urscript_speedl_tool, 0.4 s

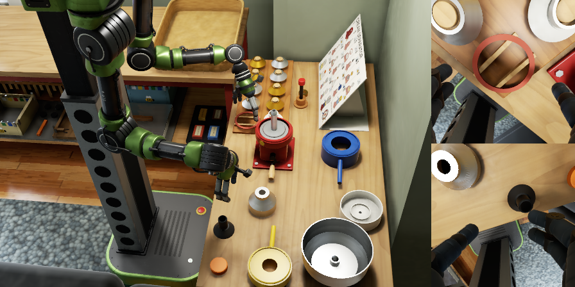R -66 1274 1032, 0 100 1, -40 1 -92, 57, tips 0 -38 145, 12 36 146, -12 36 146. L 6 1359 1503, -1 100 1, 51 2 -86, 115, tips 0 67 145, 12 -66 147, -12 -66 147. Base. Camera 2190, -6 72 70, 100 9 0

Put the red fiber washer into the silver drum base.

speedl(in_tool([-0.001, 0.002, 0.001, 0.00, 0.00, 0.00]), a=5) # right
rq_move(139) # right
set_thumb([0.000, 0.000, 0.000]) # right
set_index([0.000, 0.000, 0.000]) # right
set_middle([0.000, 0.000, 0.000]) # right
speedl(in_tool([0.000, 0.000, 0.000, 0.00, 0.00, 0.00]), a=5) # left
rq_move(21) # left
set_thumb([0.000, 0.000, 0.000]) # left
set_index([0.000, 0.000, 0.000]) # left
set_middle([0.000, 0.000, 0.000]) # left
set_base([0.000, 0.000, 0.000])
